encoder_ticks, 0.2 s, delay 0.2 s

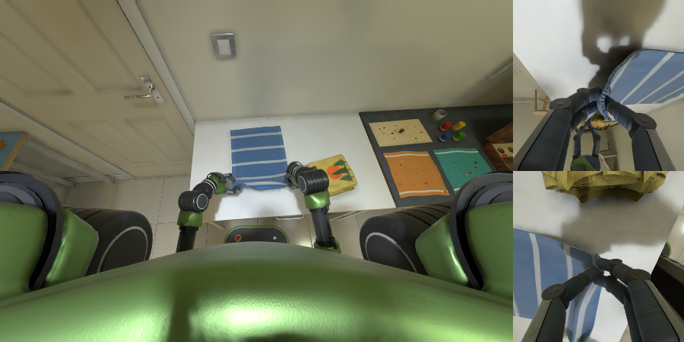R joints -12 -26 136 5 -67 171, 360 -155 871, 6 0 -100, -94 -34 -6, 0, tips 0 -7 144, 12 5 146, -12 -2 144. L joints -4 -37 133 25 -41 -165, 345 91 871, 21 -58 -79, 98 16 14, 0, tips 0 9 145, 12 -4 148, -12 -5 147. Torso joints 619. Base. Head 0 66. Camera 90 0 1602, 41 0 -91, 0 -100 0
1916,1753,3596,2109,1284,3993,0,0,-7,144,12,5,146,-12,-2,144,1998,1630,3560,2335,1577,169,0,0,9,145,12,-4,148,-12,-5,147,619,0,0,2048,2047,2799

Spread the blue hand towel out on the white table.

1914,1744,3594,2108,1292,3994,0,0,18,129,12,-17,135,-12,-16,136,1993,1621,3555,2335,1592,167,0,0,-18,129,12,20,134,-12,17,135,619,0,0,2048,2047,2799
